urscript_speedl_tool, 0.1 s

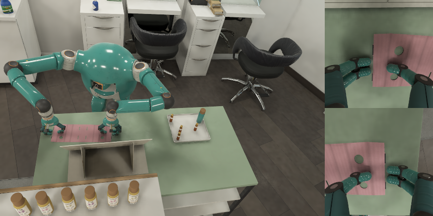R -463 1264 905, 8 100 1, -99 8 -9, 29, tips 0 -23 129, 12 23 130, -12 23 130. L -154 1264 935, -9 100 -1, -99 -9 -10, 30, tips 0 24 129, 12 -23 130, -12 -23 130. Base. Camera 1265, 10 73 68, 99 -13 0

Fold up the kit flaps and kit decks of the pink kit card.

speedl(in_tool([-0.004, -0.026, -0.002, 0.00, 0.00, 0.00]), a=5) # right
rq_move(192) # right
set_thumb([0.000, 0.000, 0.000]) # right
set_index([0.000, 0.000, 0.000]) # right
set_middle([0.000, 0.000, 0.000]) # right
speedl(in_tool([-0.005, 0.020, -0.002, 0.00, 0.00, 0.00]), a=5) # left
rq_move(190) # left
set_thumb([0.000, 0.000, 0.000]) # left
set_index([0.000, 0.000, 0.000]) # left
set_middle([0.000, 0.000, 0.000]) # left
set_base([0.000, 0.000, 0.00])
